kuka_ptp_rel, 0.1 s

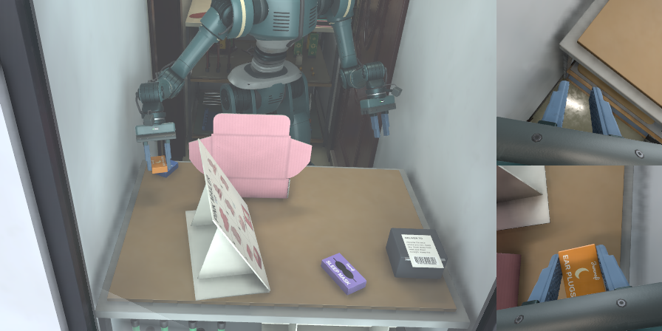R joints -9 40 42 96 45 -84 -14, 370 -612 922, 48 -13 -87, -25 -97 0, 44. L joints 16 10 -23 111 6 -94 21, 489 139 900, 49 -5 -87, -8 -100 1, 28. Torso joints 455. Base. Camera 1532 -1010 1769, -70 42 -57, 49 87 4

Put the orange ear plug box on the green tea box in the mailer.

R: PTP_REL {A1 -1.32, A2 -2.21, A3 -0.41, A4 4.74, A5 -1.92, A6 -1.06, A7 3.37}
R: GRIP(41.2)
L: PTP_REL {A1 0.03, A2 -0.01, A3 -0.01, A4 -0.05, A5 -0.01, A6 0.01, A7 0.00}
